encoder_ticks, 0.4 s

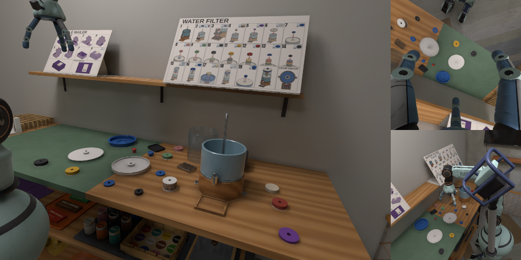R joints -28 -9 89 -4 93 -63, 314 147 527, 0 0 -100, 0 100 0, 142, tips 0 -82 147, 71 41 147, -71 41 147. Torso joints 280. Base. Camera -268 -626 484, 90 32 -29, 35 -93 5
1732,1948,3057,2008,3111,1336,142,0,-82,147,71,41,147,-71,41,147,280,0,0,2048

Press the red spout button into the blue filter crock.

1734,1946,3058,2009,3111,1334,142,0,-82,147,71,41,147,-71,41,147,279,7,15,2053
